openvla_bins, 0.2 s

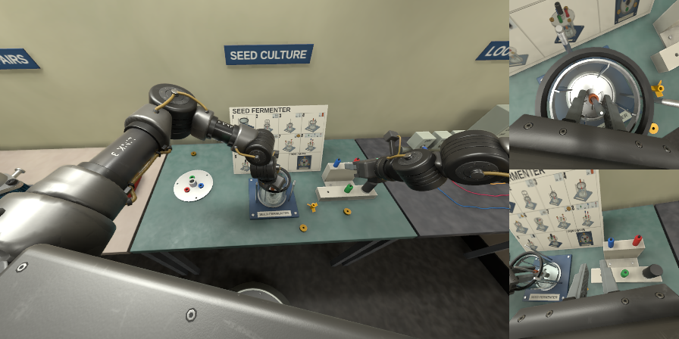R 339 -15 588, -15 -7 99, 98 -16 14, 22. L 78 64 715, 24 34 91, 80 46 -38, 31. Base. Camera 685, 0 -65 -76

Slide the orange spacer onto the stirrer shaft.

127 129 128 128 128 128 116 128 128 128 128 128 128 73 128 128 128
